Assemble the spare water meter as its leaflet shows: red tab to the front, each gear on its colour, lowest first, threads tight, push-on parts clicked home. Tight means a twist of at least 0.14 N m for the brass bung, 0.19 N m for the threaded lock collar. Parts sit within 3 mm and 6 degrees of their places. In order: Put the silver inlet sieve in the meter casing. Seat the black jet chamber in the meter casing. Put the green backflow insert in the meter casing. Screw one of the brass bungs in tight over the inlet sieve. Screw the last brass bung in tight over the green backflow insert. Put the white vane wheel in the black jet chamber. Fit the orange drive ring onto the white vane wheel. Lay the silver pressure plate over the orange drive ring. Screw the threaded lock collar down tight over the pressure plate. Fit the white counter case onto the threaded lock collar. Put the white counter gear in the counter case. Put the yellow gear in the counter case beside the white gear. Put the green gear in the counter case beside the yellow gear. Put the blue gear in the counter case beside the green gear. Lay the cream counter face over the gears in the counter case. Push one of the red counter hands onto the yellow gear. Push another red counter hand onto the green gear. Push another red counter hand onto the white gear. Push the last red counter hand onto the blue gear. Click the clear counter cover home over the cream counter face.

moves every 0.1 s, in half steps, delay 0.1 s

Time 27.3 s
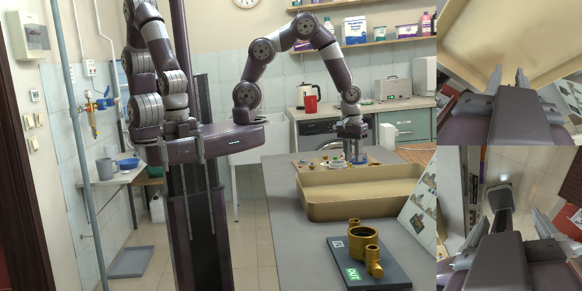C511 R469568535500600500408500461094e448455572 L610597604500600500561500421032e577478613

B446524514
L499500493 B450522513
B458518511
B469514509
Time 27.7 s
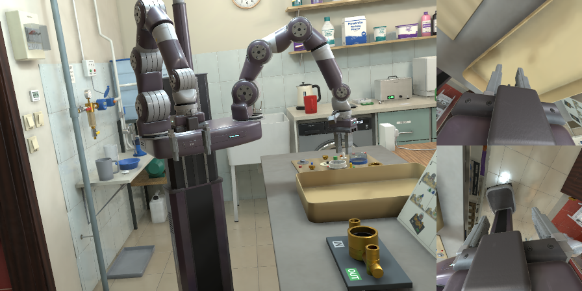C511 R473568558500600500410500457094e450455593 L611597633500600500564500423032e577478640

B482509505
hold
hold
hold
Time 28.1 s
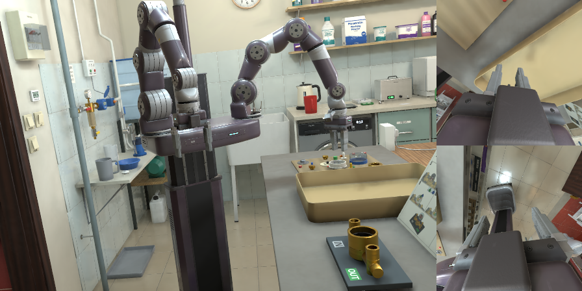C511 R474568563500600500410500457094e451456598 L611597638500600500565500424032e577478646

hold
hold
hold
hold
